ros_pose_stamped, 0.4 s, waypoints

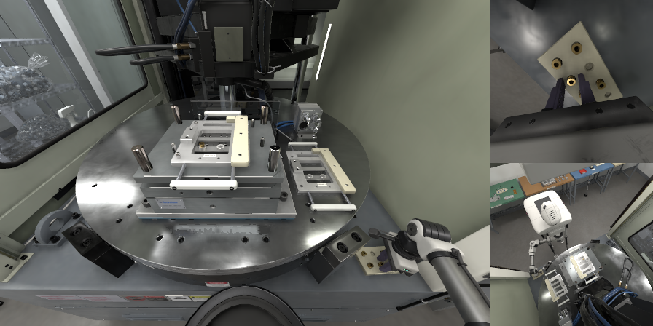R 472 -495 33, 0 0 -100, 94 -35 0, 26. Base. Head 0 40. Camera 255 0 686, 77 0 -64, 0 -100 0
pose: {position: {x: 0.4718, y: -0.4951, z: 0.0327}, orientation: {x: 0.820, y: 0.572, z: -0.001, w: 0.002}}
gripper: {position: 0.0262}
base: {forward: 0.0000, left: 0.0000, turn_left: 0.000}
head: {pan: 0.000, tilt: 0.698}

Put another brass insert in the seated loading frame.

pose: {position: {x: 0.4718, y: -0.4951, z: 0.0321}, orientation: {x: 0.820, y: 0.572, z: -0.001, w: 0.002}}
gripper: {position: 0.0002}
base: {forward: -0.0001, left: 0.0002, turn_left: 0.000}
